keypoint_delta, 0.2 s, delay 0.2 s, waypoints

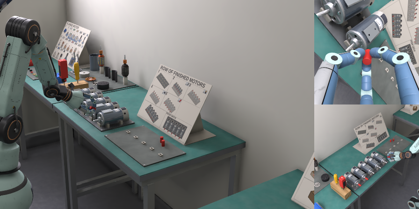R -311 804 2016, 63 60 50, 76 -35 -54, 10, tips 0 -12 146, 12 8 146, -11 6 146. Base. Camera 1722, 0 36 93, 100 0 0

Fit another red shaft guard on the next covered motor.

R371563597549433502527435510t500506497i493495496m508497496 B500500500
